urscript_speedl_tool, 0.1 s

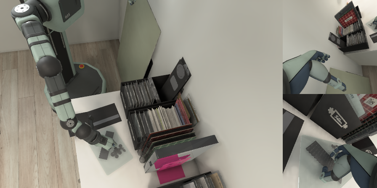R -43 1029 287, -1 100 1, 98 1 -21, 23, tips 13 14 91, 14 63 91, 5 37 54, -8 35 48. L -10 606 844, 0 100 0, -87 0 49, 81, tips 13 10 103, 18 -89 104, 3 -89 105, -11 -90 102. Camera 1031, 11 86 49, 99 -12 0

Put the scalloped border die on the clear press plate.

speedl(in_tool([0.000, 0.000, 0.000, 0.00, 0.00, 0.00]), a=5) # right
rq_move(179) # right
set_thumb([0.000, -0.050, 0.010]) # right
set_index([0.000, 0.050, 0.012]) # right
set_middle([0.000, 0.000, 0.000]) # right
set_ring([0.000, 0.000, 0.000]) # right
speedl(in_tool([0.000, 0.000, 0.000, 0.00, 0.00, 0.00]), a=5) # left
rq_move(0) # left
set_thumb([0.000, 0.000, 0.000]) # left
set_index([0.000, 0.000, 0.000]) # left
set_middle([0.000, 0.000, 0.000]) # left
set_ring([0.000, 0.000, 0.000]) # left
